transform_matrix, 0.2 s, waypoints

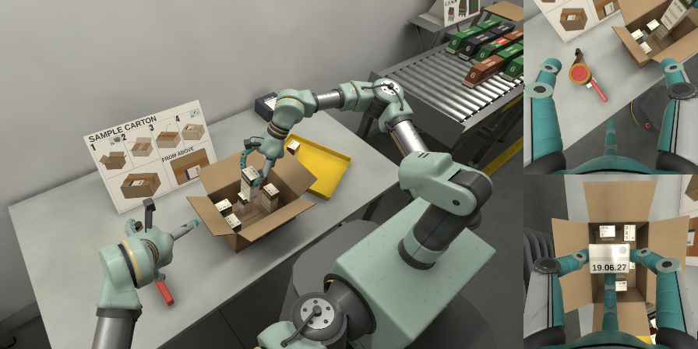R 495 21 277, 2 42 -91, 85 -49 -21, 39, tips 0 -38 146, 30 16 146, -10 4 144. L 401 358 345, 52 -37 -77, -19 -93 32, 142, tips 0 82 147, 71 -41 147, -71 -41 147. Base. Camera -22 440 1015, 51 -44 -74, -60 -80 6
right matrix: 0.534 0.845 0.021 0.495 0.762 -0.491 0.422 0.021 0.367 -0.209 -0.906 0.277; gripper: 0.039; thumb: 0.000 -0.038 0.146; index: 0.030 0.016 0.146; middle: -0.010 0.004 0.144
left matrix: 0.832 -0.186 0.522 0.401 0.024 -0.929 -0.369 0.358 0.554 0.320 -0.769 0.345; gripper: 0.142; thumb: 0.000 0.082 0.147; index: 0.071 -0.041 0.147; middle: -0.071 -0.041 0.147
base: 0.000 0.000 0.000

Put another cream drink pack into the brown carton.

right matrix: 0.516 0.857 0.010 0.489 0.773 -0.471 0.425 0.045 0.369 -0.211 -0.905 0.260; gripper: 0.024; thumb: 0.000 -0.020 0.140; index: 0.015 -0.002 0.137; middle: -0.008 0.001 0.143
left matrix: 0.832 -0.187 0.523 0.401 0.023 -0.929 -0.369 0.357 0.555 0.319 -0.769 0.346
